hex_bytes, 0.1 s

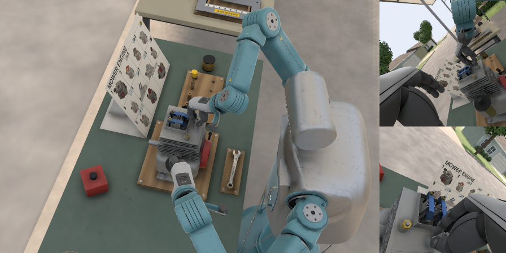R 123 1140 846, -1 100 1, -74 -1 67, 3, tips 16 37 124, 21 54 125, 4 55 125. L 62 1041 564, -8 94 33, 22 34 -91, 82, tips 15 2 125, 21 -96 126, 4 -96 125. Base. Camera 2169, 7 81 58, 100 -9 0

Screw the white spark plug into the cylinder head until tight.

7F67F98007FF80078EF948007CC80080181A8007FF81A7FF800800800800800800244800800800800800800800800800800800800
